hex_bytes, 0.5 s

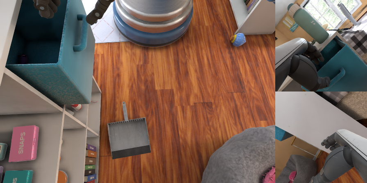R -294 815 681, 81 -10 -57, -57 6 -82, 136, tips 21 -15 175, 30 148 177, 6 149 178, -18 150 173, -40 147 146. L -144 312 323, -47 88 -12, 88 46 -11, 60, tips 21 -26 177, 30 -107 178, 6 -107 178, -18 -108 173, -39 -111 155. Camera 1195, 0 93 37, 100 0 0

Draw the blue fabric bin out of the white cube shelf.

7FF803800803800800000800800800800800800800800800800800800800800800868933AA14EE7F67EE8FF800800800800800800800800800800800800800800800
